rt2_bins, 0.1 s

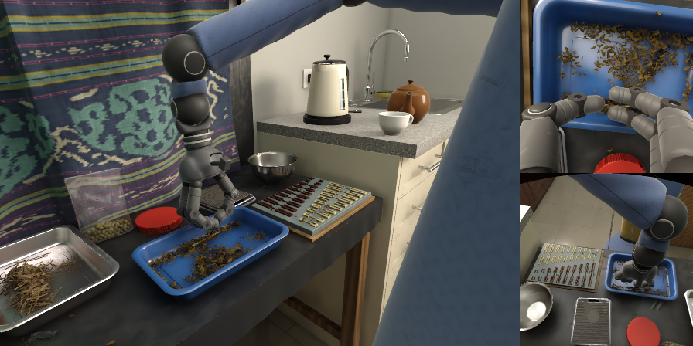R 634 117 49, -17 -5 -98, -30 95 0, 4, tips 0 -14 159, 15 13 161, -15 13 161. Base. Camera 49 311 385, 83 -45 -34, -49 -87 -4

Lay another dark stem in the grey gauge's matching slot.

0 128 128 120 128 128 128 248 128 128 128 128 128 128 128 128 128 128 128 128
